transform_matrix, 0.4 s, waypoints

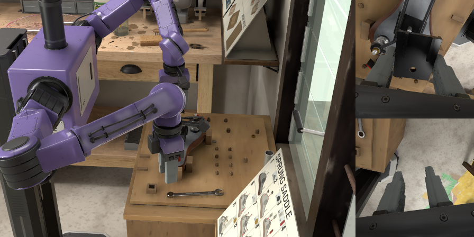R 409 -350 1038, 0 0 -100, 42 -91 0, 34. L 394 81 981, 0 0 -100, -98 -18 -1, 58. Base. Camera 490 -1301 1793, -5 85 -53, 100 6 1
right matrix: 0.908 0.420 0.003 0.409 0.420 -0.908 0.001 -0.350 0.003 0.000 -1.000 1.038; gripper: 0.034
left matrix: 0.184 -0.983 0.005 0.394 -0.983 -0.184 0.001 0.081 0.000 -0.005 -1.000 0.981; gripper: 0.058
base: 0.000 0.000 0.000

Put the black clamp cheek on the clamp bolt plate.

right matrix: 0.908 0.420 0.004 0.409 0.420 -0.908 0.001 -0.350 0.004 0.000 -1.000 1.038
left matrix: -0.011 -1.000 0.002 0.368 -1.000 0.011 -0.005 0.064 0.005 -0.002 -1.000 0.985; gripper: 0.049
